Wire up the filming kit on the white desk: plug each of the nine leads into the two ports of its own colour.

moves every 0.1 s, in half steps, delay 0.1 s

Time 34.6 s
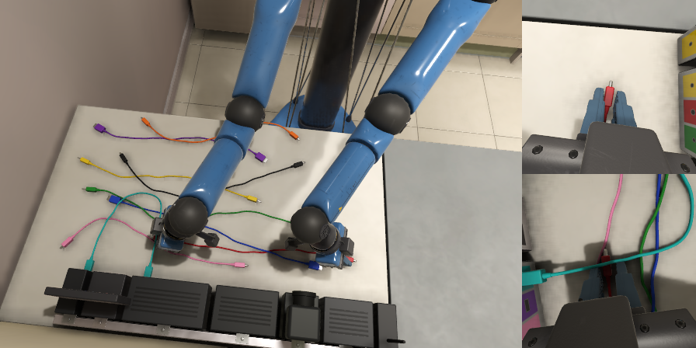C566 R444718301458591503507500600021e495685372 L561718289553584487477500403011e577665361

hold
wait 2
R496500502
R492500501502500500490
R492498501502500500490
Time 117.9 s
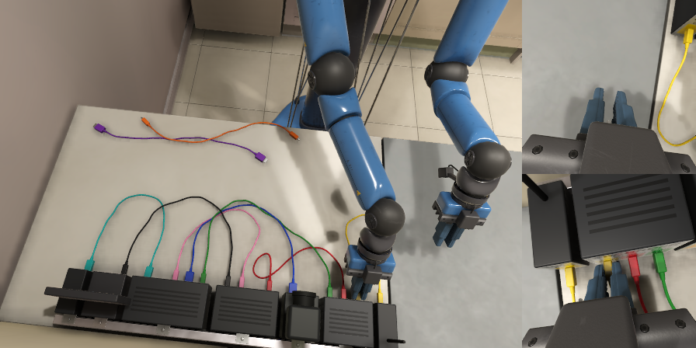C566 R563713267495583445400500510010e542648374 L613700296495587450400500509016e625675400

R500500500500500500506 L500500500
hold
hold
hold
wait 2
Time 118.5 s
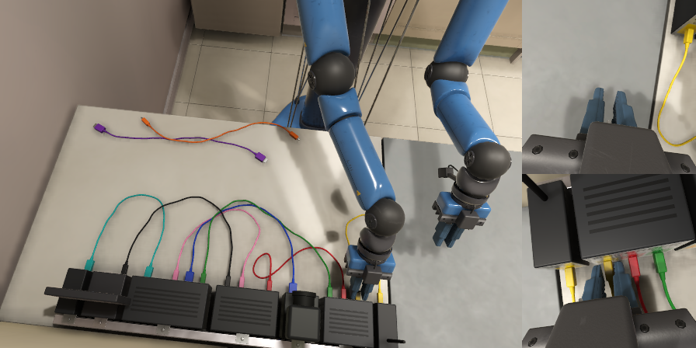C566 R563713267495583445400500510016e542648374 L613700296495587450400500509016e625675400

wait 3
R500492500e500492500 L500492500e500492500
R500476500e500478500 L500478500e500478500
R500460502e500466502 L500462500e500464500
R500452502e500460502 L500450502e500458500
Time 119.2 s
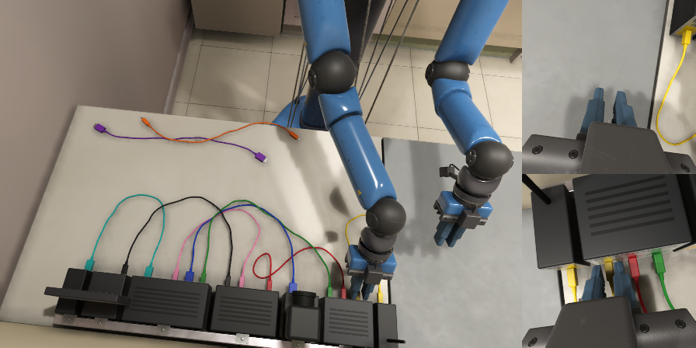C566 R564710267495583445400500510016e542646374 L613698296495587450400500509016e625673400

R500448502e500460502 L500446502e500458498
R500454500e500460500 L500454500e500460500
R500464500e500460500 L500462500e500460502
R500472500e500456498 L500474500e501462506
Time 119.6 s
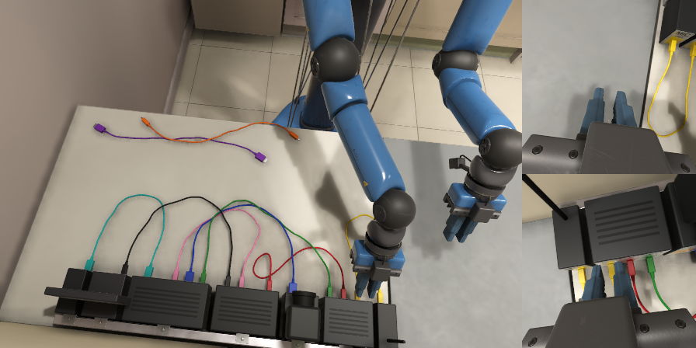C566 R563700267495583445400500510016e542637375 L613687296495587450400500509016e625664399

R500486500e500472498 L500490500e501478506
hold
hold
L500496500
